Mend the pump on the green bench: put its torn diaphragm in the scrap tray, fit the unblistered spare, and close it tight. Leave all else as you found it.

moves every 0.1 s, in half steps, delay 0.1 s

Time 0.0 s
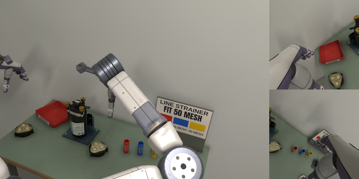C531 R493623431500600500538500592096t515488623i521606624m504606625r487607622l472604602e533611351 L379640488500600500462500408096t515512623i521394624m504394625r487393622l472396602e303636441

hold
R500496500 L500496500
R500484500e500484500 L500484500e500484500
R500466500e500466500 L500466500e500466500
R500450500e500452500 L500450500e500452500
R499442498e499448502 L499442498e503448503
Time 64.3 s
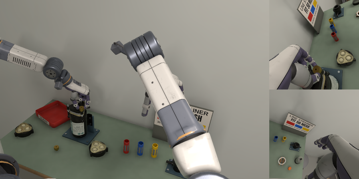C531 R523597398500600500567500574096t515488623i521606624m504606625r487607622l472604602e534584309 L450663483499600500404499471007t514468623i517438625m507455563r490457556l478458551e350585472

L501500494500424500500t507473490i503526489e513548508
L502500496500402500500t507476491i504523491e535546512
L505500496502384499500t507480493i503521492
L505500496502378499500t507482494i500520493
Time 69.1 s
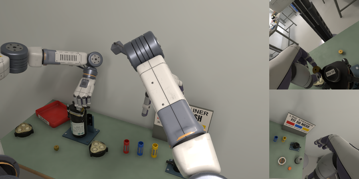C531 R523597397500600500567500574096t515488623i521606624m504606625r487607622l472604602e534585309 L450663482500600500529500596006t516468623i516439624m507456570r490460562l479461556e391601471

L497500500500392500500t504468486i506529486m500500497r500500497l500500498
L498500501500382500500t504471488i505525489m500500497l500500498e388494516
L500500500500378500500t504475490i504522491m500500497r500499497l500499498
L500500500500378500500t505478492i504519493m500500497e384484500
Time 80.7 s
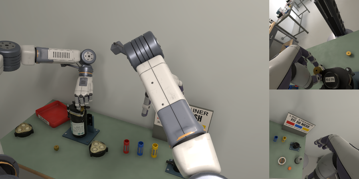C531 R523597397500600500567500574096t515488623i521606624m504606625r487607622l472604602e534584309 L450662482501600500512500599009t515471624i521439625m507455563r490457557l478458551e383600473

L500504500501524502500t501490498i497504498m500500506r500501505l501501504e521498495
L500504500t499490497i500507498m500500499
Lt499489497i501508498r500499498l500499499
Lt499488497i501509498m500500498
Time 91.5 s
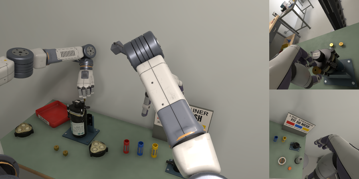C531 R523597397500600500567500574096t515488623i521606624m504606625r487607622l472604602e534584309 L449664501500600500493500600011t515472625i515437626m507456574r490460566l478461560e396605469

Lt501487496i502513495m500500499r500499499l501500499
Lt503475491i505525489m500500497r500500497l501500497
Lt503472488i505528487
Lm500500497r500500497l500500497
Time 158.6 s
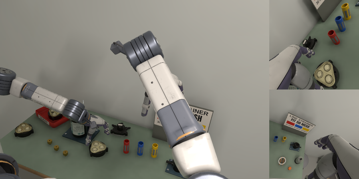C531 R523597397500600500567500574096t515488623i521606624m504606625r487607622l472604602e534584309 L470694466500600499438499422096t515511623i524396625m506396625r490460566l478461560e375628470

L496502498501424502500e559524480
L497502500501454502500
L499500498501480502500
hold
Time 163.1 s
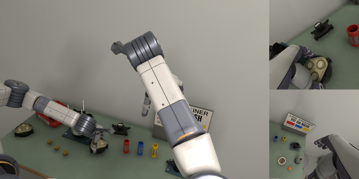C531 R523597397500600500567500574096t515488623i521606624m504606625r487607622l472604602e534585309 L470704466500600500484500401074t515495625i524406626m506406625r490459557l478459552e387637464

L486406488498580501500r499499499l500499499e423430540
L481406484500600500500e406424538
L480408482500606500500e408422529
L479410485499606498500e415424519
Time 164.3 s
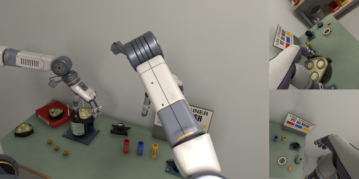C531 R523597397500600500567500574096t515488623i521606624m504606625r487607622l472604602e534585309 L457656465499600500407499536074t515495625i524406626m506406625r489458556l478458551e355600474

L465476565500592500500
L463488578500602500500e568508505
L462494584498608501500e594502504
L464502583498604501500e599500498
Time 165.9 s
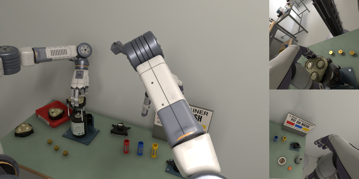C531 R523597397500600500567500574096t515488623i521606624m504606625r487607622l472604602e534585309 L444659492500600500501500600074t515495625i524406626m506406625r489458556l478458551e382605473

L500508500
L500508500
L500510500
L500512500
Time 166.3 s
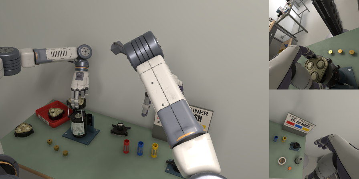C531 R523597397500600500567500574096t515488623i521606624m504606625r487607622l472604602e534585309 L444661492500600500500500600074t515495625i524406626m506406625r489458556l478458551e382606473

hold
hold
hold
hold
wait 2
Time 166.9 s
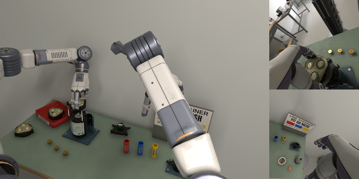C531 R523597397500600500567500574096t515488623i521606624m504606625r487607622l472604602e534585309 L444662492500600500500500600074t515495625i524406626m506406625r489458556l478458551e382607473

L498498501
hold
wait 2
L499514498
L499530498
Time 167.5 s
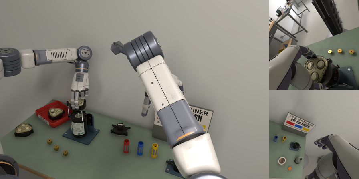C531 R523597397500600500567500574096t515488623i521606624m504606625r487607622l472604602e534585309 L444662492500600500500500600074t515495625i524406626m506406625r489458556l478458551e382606473

L500542500
L500542500
L500544500
L500542500
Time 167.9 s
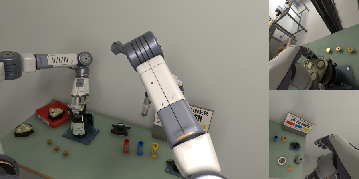C531 R523597397500600500567500574096t515488623i521606624m504606625r487607622l472604602e534585309 L444670492499600500500500600074t515495625i523406626m506407625r489458556l478458551e383610473

L500536500e510510497
L500526500
L500514500
hold
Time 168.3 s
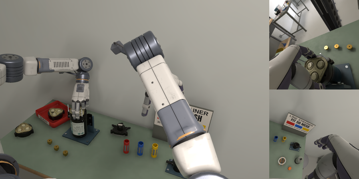C531 R523597397500600500567500574096t515488623i521606624m504606625r487607622l472604602e534584309 L444677492500600500500500600074t515495625i523406626m506407625r489458556l478458551e384612472

hold
Lt500489500i500505500m500506500
L500502500t501500500i500501500m500501500
Lt500502500i500498500m500498500
Lt500504500i500496500m500496500
Lt500510500i500494500m500491500r500501502l500501501
Lt500510500m500493500r500502506l501502505
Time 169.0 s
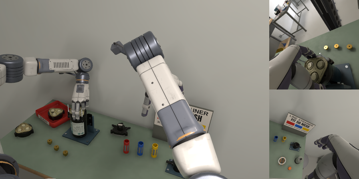C531 R523597397500600500567500574096t515488623i521606624m504606625r487607622l472604602e534585309 L444677492500600500501500600080t515499625i524404626m506404625r489458556l478458551e384613472

Lm500497500r500500505l500501503
Lt500501500i500499500r500500503l501501505
L500492500r500500502l500500503
L500480500r500500502
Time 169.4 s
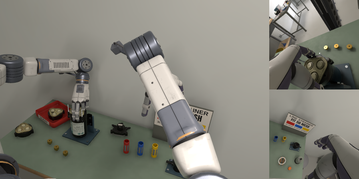C531 R523597397500600500567500574096t515488623i521606624m504606625r487607622l472604602e534585309 L444677492500600500500500600095t515508624i524399626m506398625r490459561l478460555e384613472

L500460500r500500502l500500502
L500442500r500500502
L500430500r500500502
L500428500r500500502l501501501
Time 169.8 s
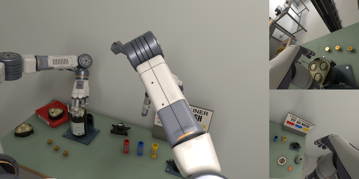C531 R523597397500600500567500574096t515488623i521606624m504606625r487607622l472604602e534585309 L444670492500600500500500600095t515508624i524398626m506398625r490459564l478460558e383610473

L500436500500498503500
L500450500e498470501
L500468500e501480502
L500484500
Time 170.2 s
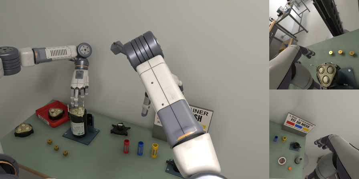C531 R523597397500600500567500574096t515488623i521606624m504606625r487607622l472604602e534585309 L444658492499600500500500600095t515508624i524398626m506398625r490459566l479461559e382605473

hold
hold
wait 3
L501502502
hold
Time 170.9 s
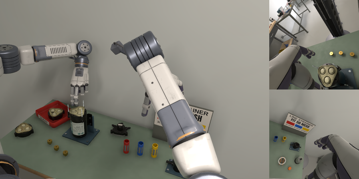C531 R523597397500600500567500574096t515488623i521606624m504606625r487607622l472604602e534585309 L444656492498600500500500600095t515508624i524398626m506398625r490459566l479461559e382603473

hold
hold
L507492500500492500500t500494500i500504500m500506500
L518486502500480500500t500488500i500510500m500512500
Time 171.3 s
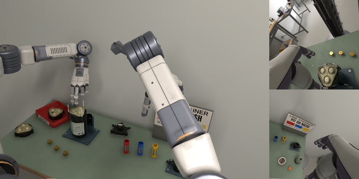C531 R523597397500600500567500574096t515488623i521606624m504606625r487607622l472604602e534585309 L444656492498600500499500600094t515508624i524399626m506398625r490459566l479461559e382603473

L541492505502454499500t500489500i500510500m500512500
L560506511502428499500t500490500i500509500m500512500
L572516515502408499500t500489500i500510500m500512500e484508502
L577518514500400497500t500489500i500509500m500511500e474502504
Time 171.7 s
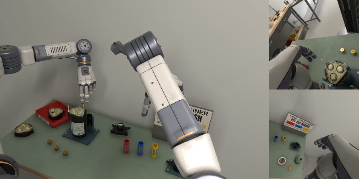C531 R523597397500600500567500574096t515488623i521606624m504606625r487607622l472604602e534585309 L453655493498600500465499594065t515493625i524412626m506414625r490459566l479461559e382604473

L578518513500396497500t500497500i500509500m500505500
L578522513500396497500t500498500i500504500m500503500
L578530513502396499500t500498500i500503500m500501500
L575536512502398499500e496490501
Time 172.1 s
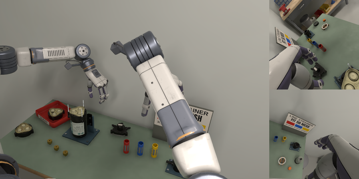C531 R523597397500600500567500574096t515488623i521606624m504606625r487607622l472604602e534585309 L468659496498600500413499549050t515486625i524421626m506422626r490459566l479461559e378605474

L566540509502406499500t500496499i500504499m500503499e510472500
L556540509503414498500t500499500i500501500m500500499e520464498
L546542506503420498500m500499500e534466495
L542544507502424496500t500501500i500499500e546468492
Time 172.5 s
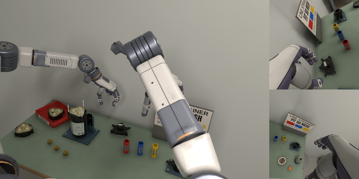C531 R523597397500600500567500574096t515488623i521606624m504606625r487607622l472604602e534585309 L480667498498600500401498489045t515483624i524423626m506424625r490459566l479461559e380601474

L538546505502428499500e553486489
Re500502500 L536548506502426499500e557516486
Re500502500 L536554506502418499500e559546482
L536562506502412499500e575556473
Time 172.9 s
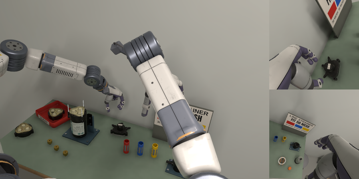C531 R523597397500600500567500574096t515488623i521606624m504606625r487607622l472604602e534584309 L487676499499600499418499443046t515484624i524423626m506422625r490459566l479461559e389599472

L533566505502408499500e591552462
L530564503503414500500
L521552502503430500500
L513536501501452502500
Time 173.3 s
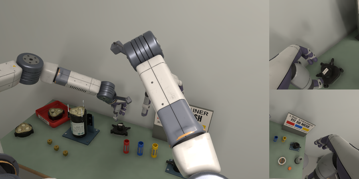C531 R523597397500600500567500574096t515488623i521606624m504606625r487607622l472604602e534584309 L494688500500600499463500407046t515484624i524423625m506422625r490459566l479461559e405609465

L504518502501474502500
hold
hold
hold
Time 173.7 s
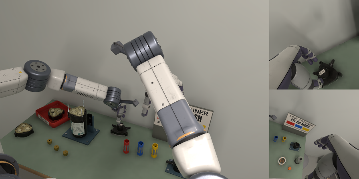C531 R523597397500600500567500574096t515488623i521606624m504606625r487607622l472604602e534584309 L495692500500600500479500402046t515484624i524423625m506422625r490459566l479461559e413614460

L502514499500500500500
L502526499
L500540500
L500542500
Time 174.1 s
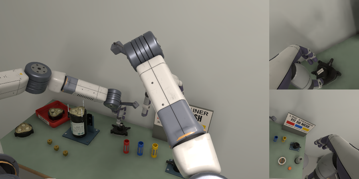C531 R523597397500600500567500574096t515488623i521606624m504606625r487607622l472604602e534585309 L495695500500600500479500402046t515484624i524423625m506422625r490459566l479461559e413615459

L500542500
L502536499
L500522500
hold
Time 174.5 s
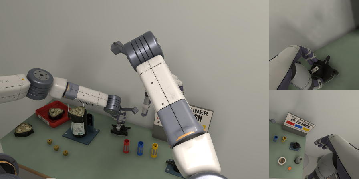C531 R523597397500600500567500574096t515488623i521606624m504606625r487607622l472604602e534584309 L495703500500600500479500402046t515484624i524423625m506422625r490459566l479461559e415620457

hold
Lt500495500i500505500m500505500
hold
Lt500495500i500505500m500505500
Lt500496500i500505500m500505500
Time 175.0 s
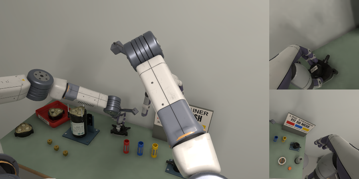C531 R523597397500600500567500574096t515488623i521606624m504606625r487607622l472604602e534584309 L495703500500600500479500402039t515481624i524427626m506426625r490459566l479461559e415621456

Lt500496500i500505500m500505500
Lt500496500i500506500m500505500
Lt500496500i500506500m500505500
Lt500496499i500502499m500502499
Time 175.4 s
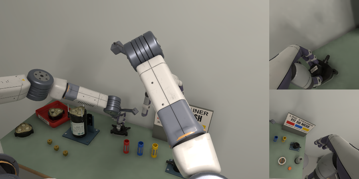C531 R523597397500600500567500574096t515488623i521606624m504606625r487607622l472604602e534584309 L495703500500600500479500402030t515477625i524432626m506432625r490459566l479461559e415621456

Lt501487497i499505498m500504498r500500498l500500498
Lt502479494i498508497m500507496r500500497l501500497
Lt502479494i498510497m500509496
Lt502479494i499511497m500510497r500500497l501499497
